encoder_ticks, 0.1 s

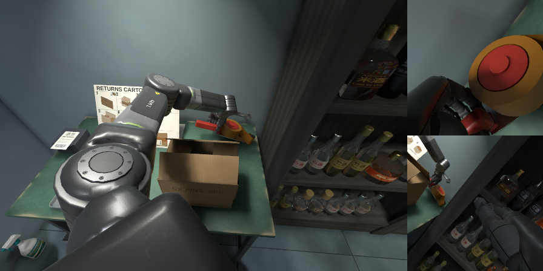R joints 23 60 14 121 108 -84 -22, 350 -269 1178, 17 30 -94, 44 83 34, 28, tips 55 104 74, 26 141 101, 4 153 102, -18 145 97, -40 122 87. L joints 73 55 -103 63 56 -60 66, 495 543 835, -30 10 -95, -70 -70 14, 15, tips 18 -32 123, 26 -63 126, 3 -61 126, -13 -59 121, -28 -58 109. Torso joints 369. Base. Head 52 46. Camera 43 64 1463, 43 55 -72, 79 -61 0
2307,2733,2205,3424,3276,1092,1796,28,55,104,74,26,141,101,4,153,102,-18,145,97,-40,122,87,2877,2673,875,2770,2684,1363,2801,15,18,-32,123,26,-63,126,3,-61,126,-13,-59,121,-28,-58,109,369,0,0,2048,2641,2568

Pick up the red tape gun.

2305,2733,2206,3424,3276,1092,1796,28,55,104,74,27,143,97,4,153,102,-17,145,97,-40,123,84,2903,2672,857,2787,2639,1346,2732,1,19,-70,104,20,-38,115,5,-48,120,-12,-54,119,-27,-56,108,369,0,0,2048,2639,2568
